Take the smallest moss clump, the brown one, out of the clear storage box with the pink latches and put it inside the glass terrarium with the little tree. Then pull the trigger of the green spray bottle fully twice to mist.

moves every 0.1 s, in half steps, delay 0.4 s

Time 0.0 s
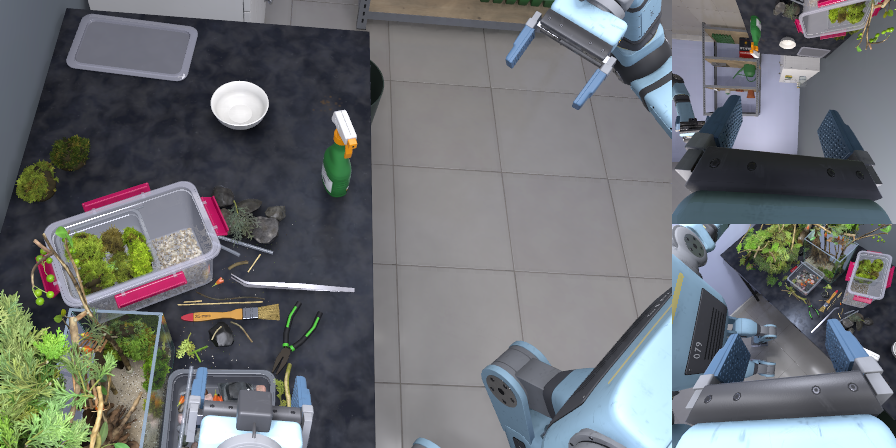C560 R586668403450560438421498562094e660719469 L496684304495560580401488503094e512735206

hold
L496510507
L490524519500500500494
L484544533498502501500
L477562545499502502490
L473572555499502502500
L470576559498502501495
L469578562499502502500
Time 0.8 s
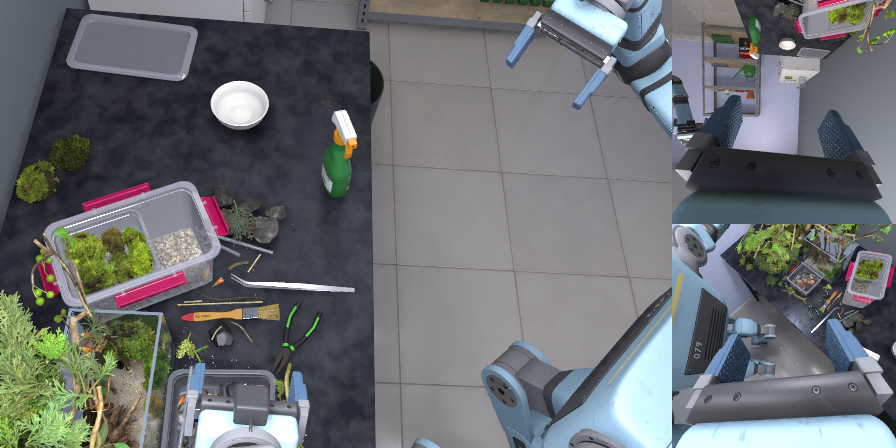C560 R586668403450560438421498562094e660719469 L494688307495560580401488503090e512736207

L467576564497504505495
L469570564495506505500
L470560558493506506500e474468521
L469556556493506506495e469520549
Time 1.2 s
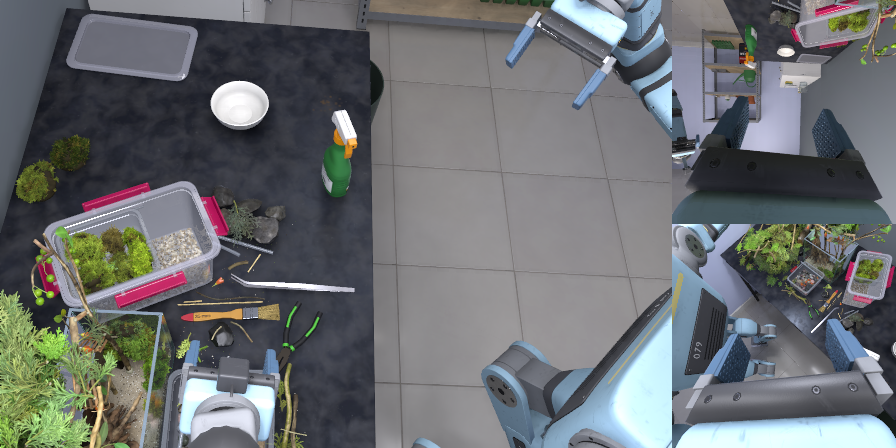C560 R586668403450560438421498562094e660718469 L488704319496561579401487505079e513736206

L463556565492510508500e463556580
L459558575488514509494
L461552580485516512500
L462546582483518515495
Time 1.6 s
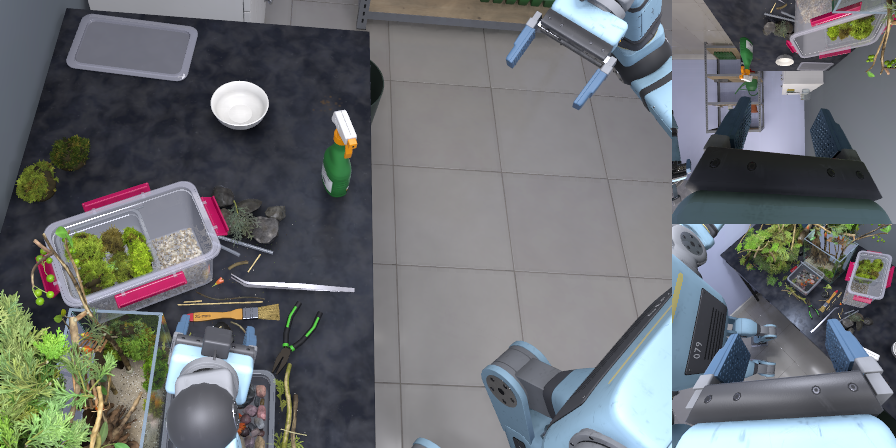C560 R586668403449560438421498562094e660718469 L481718333497565576402484510069e509729208

L460538583482522517500
L459532581480524520496
L461524574478522520500
L463516572478522518495
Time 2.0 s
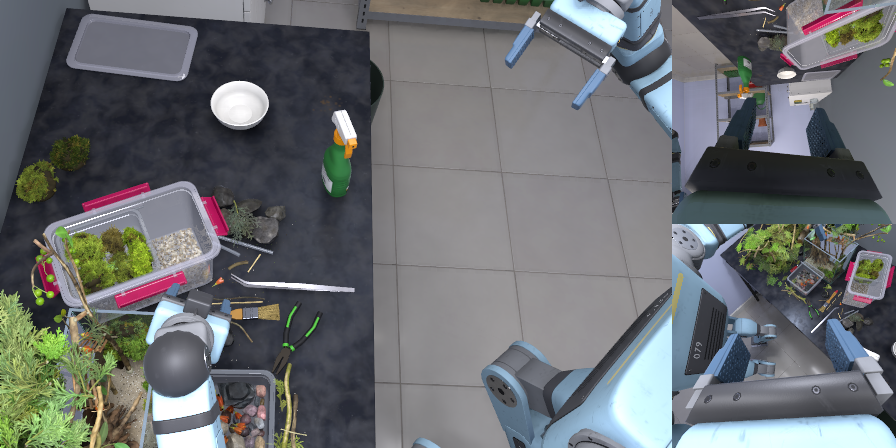C560 R586668403450560438421498562094e660718469 L473731349500572570405478523058e501741228

L464512567480524518500
L464512567480524518496
L459514566478522520500
L455512564478522520497
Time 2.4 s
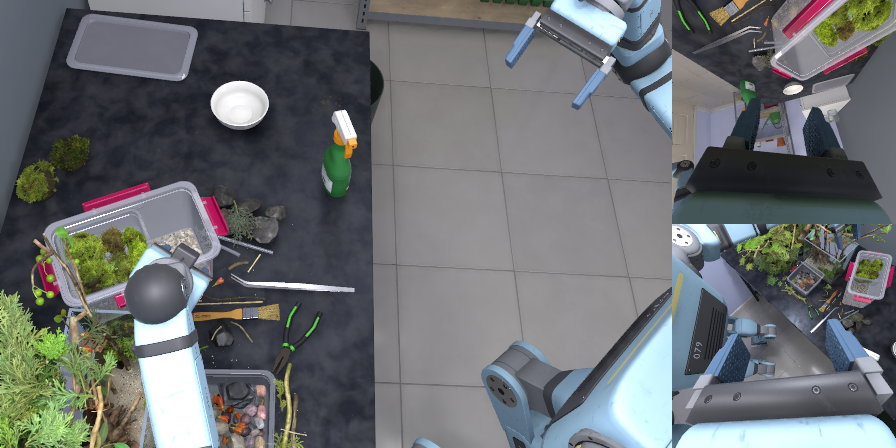C560 R586668403450560438421498562094e660718469 L464737366501582558415471543049e494745252

L447514559480524518500
L438516557480524518496
L427520552480522520500
L419520546480522520500
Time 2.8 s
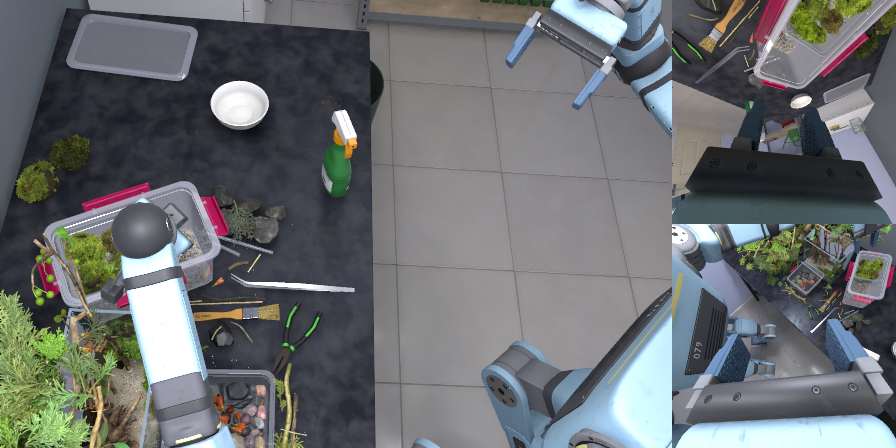C560 R586668403450560438421498562094e660718469 L456741381499590544428469562042e491740273

L415520539482520517500
L421518531485518514500
L439514518488512511500
L457508511494508508497
